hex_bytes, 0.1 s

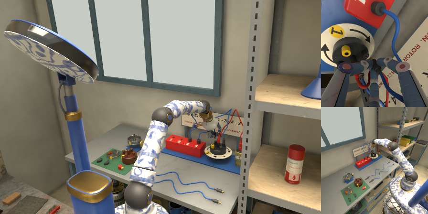R 287 722 1389, 33 86 38, 48 -50 72, 11, tips 0 -12 146, 14 6 146, -12 6 146. Base. Camera 879, -2 36 93, 100 5 0

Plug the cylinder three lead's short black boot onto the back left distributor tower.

7FC7F4801800800800FFF800800800800800800800800800800800800
